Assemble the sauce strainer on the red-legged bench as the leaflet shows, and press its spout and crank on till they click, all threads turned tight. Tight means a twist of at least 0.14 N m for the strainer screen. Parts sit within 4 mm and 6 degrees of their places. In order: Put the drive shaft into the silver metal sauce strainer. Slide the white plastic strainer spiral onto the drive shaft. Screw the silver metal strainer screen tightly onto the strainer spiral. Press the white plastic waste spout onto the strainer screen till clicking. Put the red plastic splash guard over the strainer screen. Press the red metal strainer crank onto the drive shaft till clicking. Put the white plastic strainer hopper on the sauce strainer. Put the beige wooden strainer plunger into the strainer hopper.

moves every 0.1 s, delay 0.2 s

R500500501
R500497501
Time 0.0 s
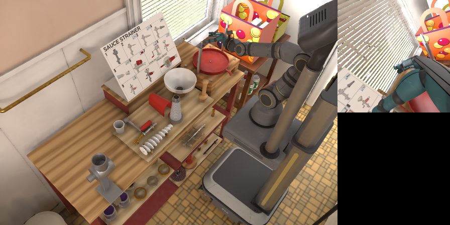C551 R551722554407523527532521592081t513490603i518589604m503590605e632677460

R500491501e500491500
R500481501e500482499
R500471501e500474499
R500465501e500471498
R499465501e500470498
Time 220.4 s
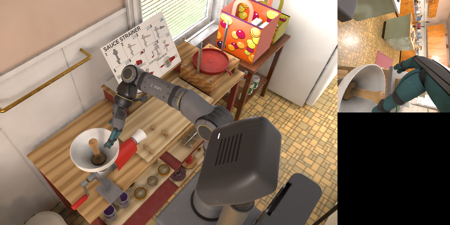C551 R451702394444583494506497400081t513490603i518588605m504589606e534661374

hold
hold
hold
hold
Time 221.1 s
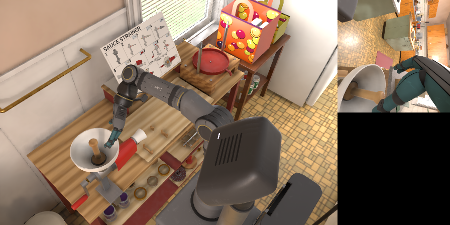C551 R451702394444583494506497400081t513490603i518588605m504589606e534661374

done
